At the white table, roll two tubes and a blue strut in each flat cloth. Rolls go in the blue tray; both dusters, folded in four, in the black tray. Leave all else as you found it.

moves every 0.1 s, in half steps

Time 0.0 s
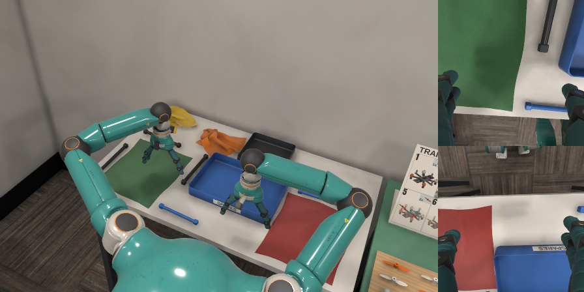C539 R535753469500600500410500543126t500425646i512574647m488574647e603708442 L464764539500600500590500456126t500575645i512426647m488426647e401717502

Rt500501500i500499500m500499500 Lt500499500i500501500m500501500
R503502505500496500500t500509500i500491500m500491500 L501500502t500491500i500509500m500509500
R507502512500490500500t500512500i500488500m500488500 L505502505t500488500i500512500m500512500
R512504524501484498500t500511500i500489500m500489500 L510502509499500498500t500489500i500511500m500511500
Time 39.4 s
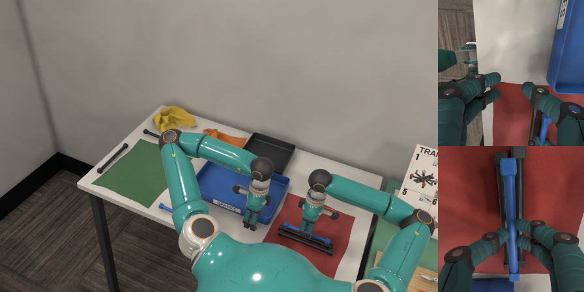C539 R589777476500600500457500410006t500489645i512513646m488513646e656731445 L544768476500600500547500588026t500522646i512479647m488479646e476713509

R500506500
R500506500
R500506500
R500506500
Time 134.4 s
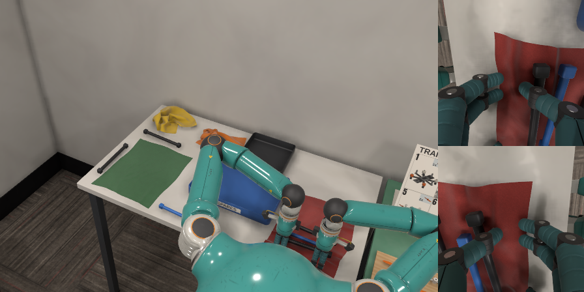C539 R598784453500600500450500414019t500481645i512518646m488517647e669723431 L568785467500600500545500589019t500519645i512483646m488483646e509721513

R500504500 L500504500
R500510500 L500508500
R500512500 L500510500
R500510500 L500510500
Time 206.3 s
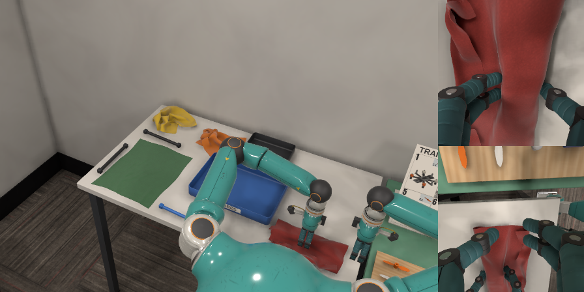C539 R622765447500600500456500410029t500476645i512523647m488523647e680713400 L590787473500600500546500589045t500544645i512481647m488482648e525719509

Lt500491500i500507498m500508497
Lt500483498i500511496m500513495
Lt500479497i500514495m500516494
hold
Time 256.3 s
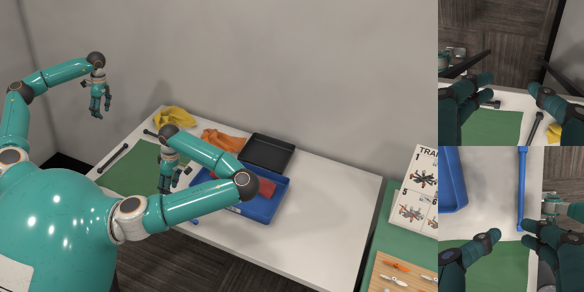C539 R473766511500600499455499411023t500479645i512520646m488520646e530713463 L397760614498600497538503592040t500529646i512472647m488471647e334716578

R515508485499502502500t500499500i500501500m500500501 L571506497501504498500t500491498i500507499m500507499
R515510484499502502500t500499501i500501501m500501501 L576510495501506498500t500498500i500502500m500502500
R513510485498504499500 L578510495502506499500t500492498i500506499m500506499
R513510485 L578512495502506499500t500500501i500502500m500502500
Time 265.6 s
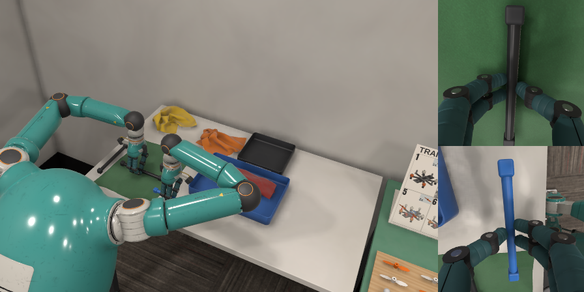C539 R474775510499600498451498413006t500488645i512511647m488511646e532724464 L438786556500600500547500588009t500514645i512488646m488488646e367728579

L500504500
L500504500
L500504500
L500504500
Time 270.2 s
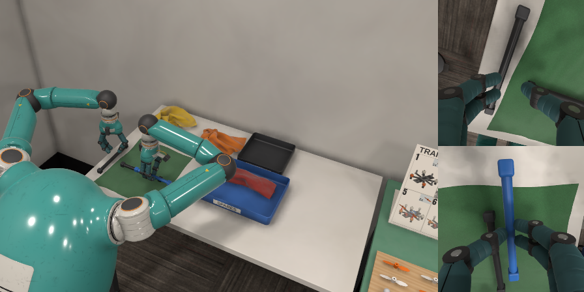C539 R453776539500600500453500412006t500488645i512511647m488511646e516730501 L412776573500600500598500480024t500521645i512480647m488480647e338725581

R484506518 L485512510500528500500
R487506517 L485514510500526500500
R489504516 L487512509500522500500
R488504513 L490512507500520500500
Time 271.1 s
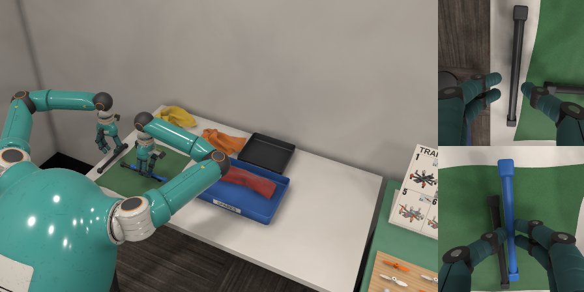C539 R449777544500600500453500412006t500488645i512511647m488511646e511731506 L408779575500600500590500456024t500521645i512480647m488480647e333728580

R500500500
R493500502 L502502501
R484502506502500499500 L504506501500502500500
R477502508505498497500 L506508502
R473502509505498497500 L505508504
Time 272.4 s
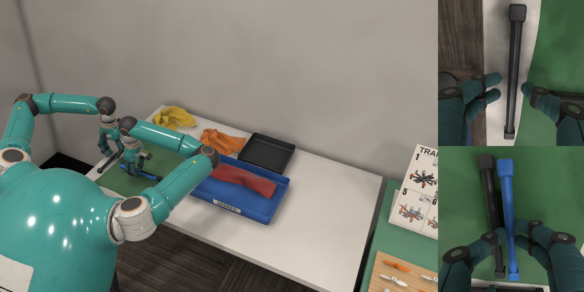C539 R438781549505599510455511411006t500488645i512510647m488511646e503733514 L409785576500600500590500456024t500521645i512480647m488480647e335731581

R495520503 L500510500
R497518503 L500508500
R499512502501500498500
R500504500
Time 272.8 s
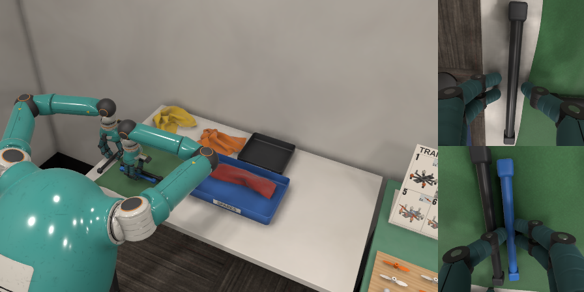C539 R437785550505599510455512411006t500488645i512510647m488511646e502735514 L409787576499600500590500456024t500521645i512480647m488480647e335732581

hold
hold
R500500500 L500502500
R500502500t500511495i500491496m500491496 Lt500496500i500504500m500504500
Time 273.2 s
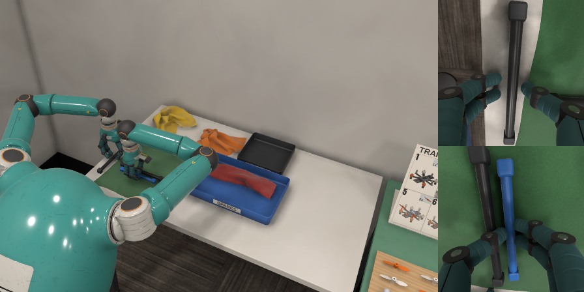C539 R437785549506599511455512411006t500488645i512510647m488511646e502735515 L409787576499600500590500456024t500521645i512480647m488480647e335732581

R499502498t500504499i500497499m500497499 Lt500495500i500505500m500505500
Rt500499500i500501500m500501500 Lt500495500i500505500m500505500
R499500498t500498500i500502500m500502500 Lt500495500i500505500m500505500
R499500498t500497500i500503500m500503500 Lt500495500i500505500m500505500
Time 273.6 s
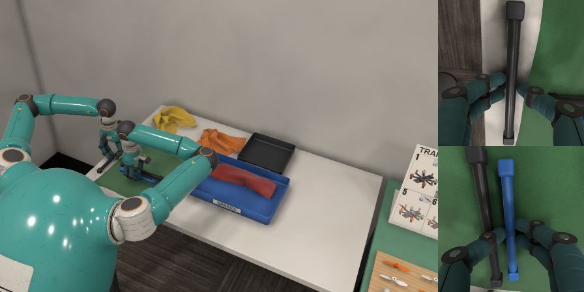C539 R437785549506599511455512411010t500486646i512512647m488512647e502735515 L409787576499600500590500456014t500516645i512485647m488485647e335732581

Rt500497500i500503500m500504500 Lt500495500i500505500m500505500
Ri500504500 Lt500501500i500501500m500503500
Lt500494498i500505498m500505498
L500502500t500488495i500509496m500508496
Lt500483493i500512495m500511495
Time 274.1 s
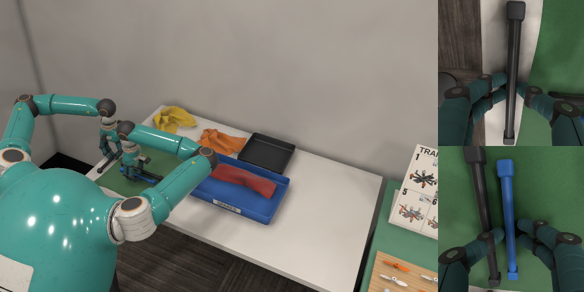C539 R437785549506599510455512411017t500483646i512517647m488516647e502735515 L409787576500600500590500456009t500514646i512488647m488488647e335732581

hold
Li500512495m500512495
Lt500485493
R500498500 L500498500
R500494500 L500488500
R500488500 L500478500
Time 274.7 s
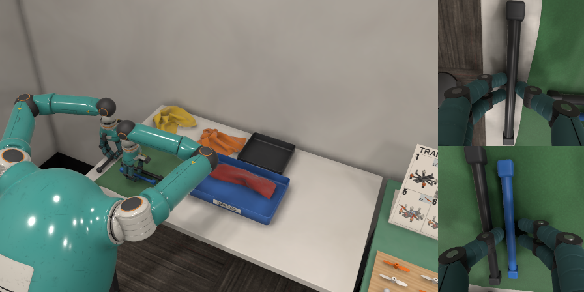C539 R437784549506599511455512411017t500483646i512517647m488516647e502735515 L409785576500600500590500456008t500513645i512488647m488488646e335731581

R501484498 L498472499501500498500
R501484498 L498472499501498498500
R501484498 L500476500501494498500
R501484498t500496500i500503500m500504500 L501482498500488500500
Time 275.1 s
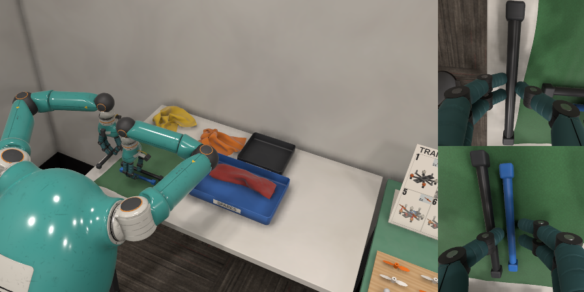C539 R437781548506599511455512411017t500483646i512517647m488516647e502733515 L409780576501600500591499458008t500513645i512488647m488488646e334729581

R501484498501500502500t500494500i500505500m500506500 L501484496502482501500
R499486498 L502486494502476501500
R501488496 L503488490501474498500
R504490495498500499500e501486498 L503488488501474498500
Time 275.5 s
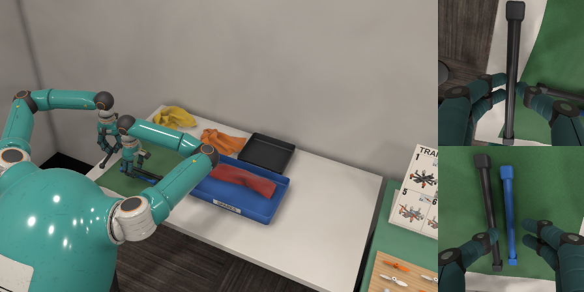C539 R437778548505599511455512412028t500477646i512521647m488522647e502731514 L410777574501600501597499475008t500513645i512488647m488488646e335727580

R507490491 L504488485501472498500
R510492488498500501500 L505490481501470498500
R513492485 L507492481501470498500
R515492484496500501500 L508494479500470500500
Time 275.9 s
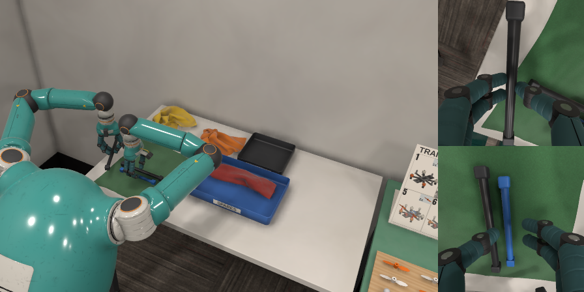C539 R439776545504599510455510411028t500477646i512522647m488522647e505730512 L411775570502600502600498497008t500513645i512488647m488488646e336726580

R516492482 L508496477502468501500
R518492480498500501500 L510496478502468499500e512486501
R519492478498500501500 L510498480501468496500
R521494477498500501500 L510500480501468496500
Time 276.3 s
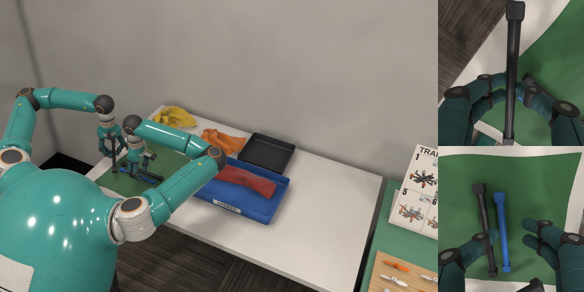C539 R443774540503600507455508411028t500477646i512522647m488522647e508729509 L413775566502600504598497521008t500513645i512488647m488488646e338724581

R519494476498500501500 L512500479501468498500
R519496476 L515502475501466498500
R519498476496500501500 L518502474501466496500
R519498478 L518504474501468496500
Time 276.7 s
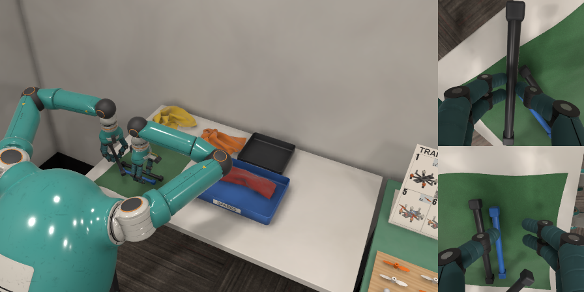C539 R447774535502600505455506411028t500477646i512522647m488522647e513729504 L416775561503600506589494544008t500513645i512488647m488488646e343724581

R516498480498500501500 L520504473501468496500
R514500481498500501500 L520504473501468496500
R514502481498500501500 L522504473501470496500
R514502481498500501500 L522504473501470496500
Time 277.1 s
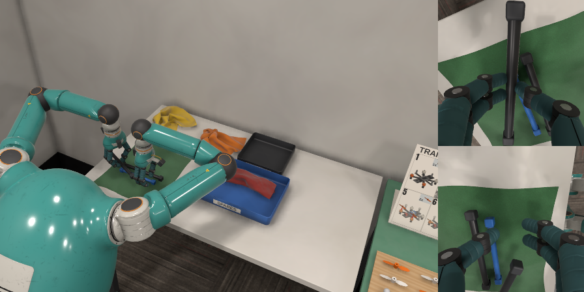C539 R450774531501600504455504411028t500477646i512522647m488522647e516729500 L421776555505600507577492564008t500513645i512488647m488488646e349723581

R514502481 L522504473501470496500
R511504482498500501500 L522506473501470498500
R511504482 L522508475501470498500
R511504482e511496482 L523508477501472496500
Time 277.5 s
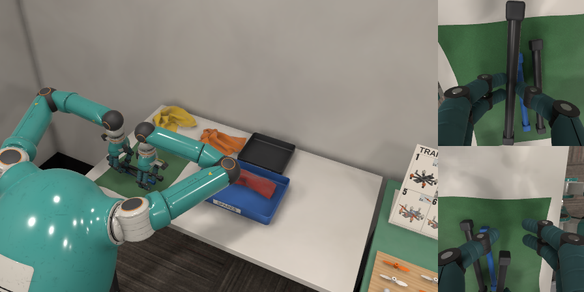C539 R453774527501600503455503411028t500477646i512522647m488522647e519730496 L425778549504599509560490579008t500513645i512488647m488488646e357723580

R511504482498500499500e511492482 L525508478501478496500
R511506484498500501500 L526512476501482496500
R509506484498500501500 L525516478501484498500
R508506486 L522520481501486498500
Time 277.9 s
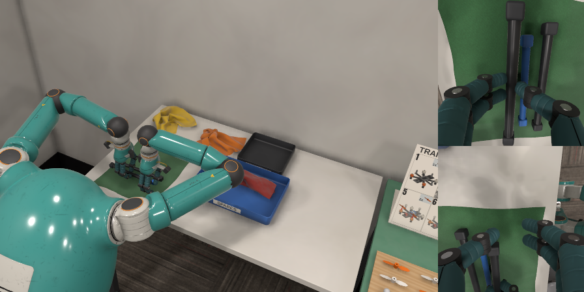C539 R455776523500600501455501411028t500477646i512522647m488522647e522729493 L431780544505599511549488586008t500513645i512488647m488488646e364724579

R508506488498500499500 L514522487501490498500
R508506488 L505524495
R508504488498500501500 L501524498501498498500
R507504491 L500522500
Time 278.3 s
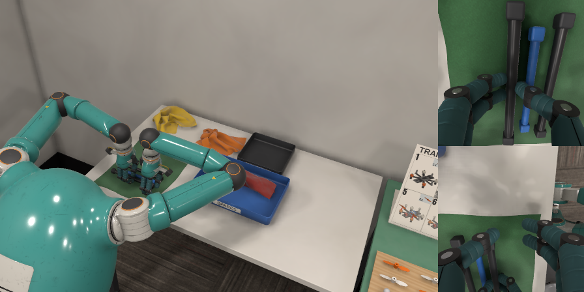C539 R456777521500600500455500411028t500477646i512522647m488522647e523729490 L432785543506599512545487588008t500513645i512488647m488488646e367727579

R504504495 L500514500
hold
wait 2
L500500500
L500502500t500488495i500509497m500509497
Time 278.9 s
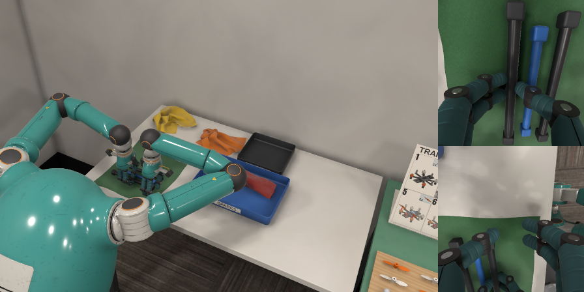C539 R457777520500600500455500411028t500477646i512522647m488522647e524730489 L432787543506599512546487588008t500513645i512488647m488488647e367728579

Lt500496498i500503499m500503499
L499502498t500501500i500499500m500499500
Lt500502500i500498500m500498500
L499500498t500503500i500496500m500496500
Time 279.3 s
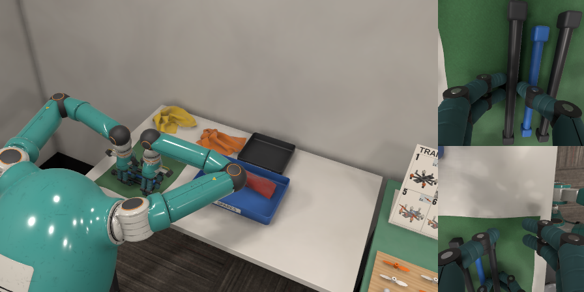C539 R457777520500600500455500411028t500477646i512522647m488522647e524730489 L432787543506599512546487588012t500516646i512486647m488486647e367728579

L499500498t500503500i500495500m500496500
Lt500503500m500496500
Li500496500m500497500
Lm500497500
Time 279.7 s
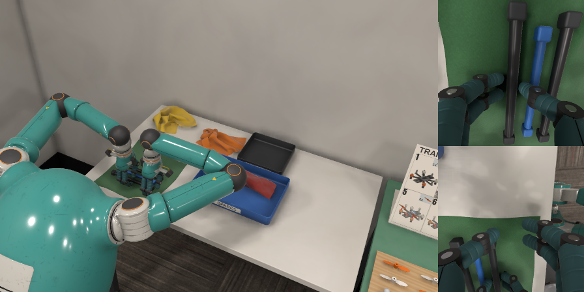C539 R457777520500600500455500411028t500477646i512522647m488522647e524730489 L432787542506599511546487588019t500519646i512483646m488483646e367728579

Li500497500
hold
Ri500501500 L500498500
R496500501 L500490500498500501500i500499501
R493500502 L498478499i500500501
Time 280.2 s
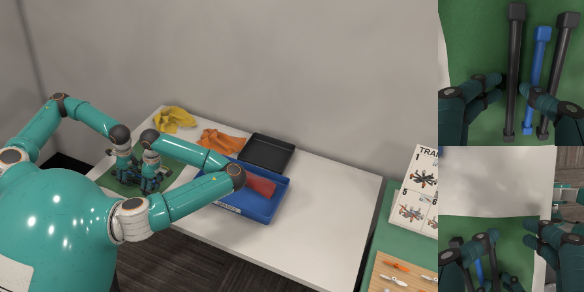C539 R456777520500600500455500411028t500477646i512522647m488522647e523730489 L432785542505599510546488588021t500519646i512480647m488481646e367728579

R490500506 L498472499498500501500i500501500m500501500
R488500505 L497472497498500501500t500504500i500498500m500497501
R486500504 L490478497495498503500
R486500506 L482484499495498503500m500497500e483484501
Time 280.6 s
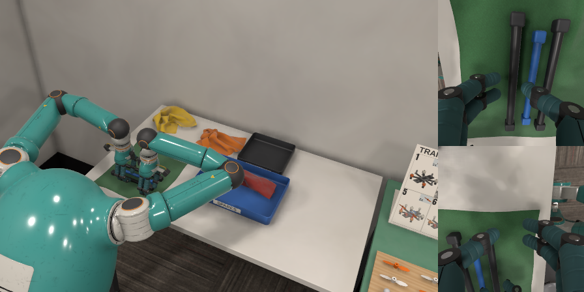C539 R454777521500600500455500411028t500477646i512522647m488522647e522730492 L430780542504600508545491589026t500522646i512479647m488479647e366725579

R486502506 L467490499495500503500
R484504506 L457492498495500503500
R484506504 L452496499493500502500
R486504506501500498500 L452496499493500502500
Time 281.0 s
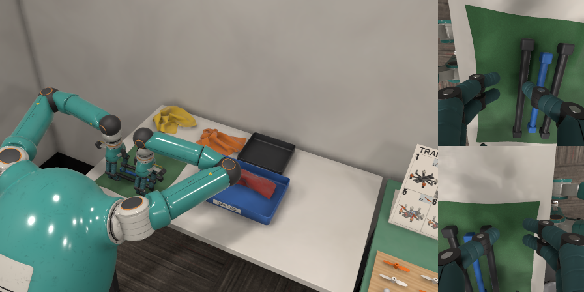C539 R450778523500600500455500411028t500477646i512522647m488522647e520730496 L421778542502600504545495589027t500523646i512478647m488478647e358723580

R488506505 L457502498495500503500
R486506504 L463506498497500503500
R488508505 L468510497497500503500
R491508504 L470514498497500503500
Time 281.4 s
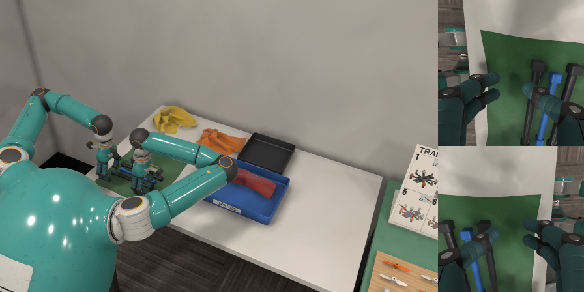C539 R448779524501600500455500411028t500477646i512522647m488522647e517731499 L413780541501600501545499589027t500523646i512478647m488478647e350724581

R491508504 L474516497498500501500
R493506502 L480514496498500501500
R496504501 L490508499
hold
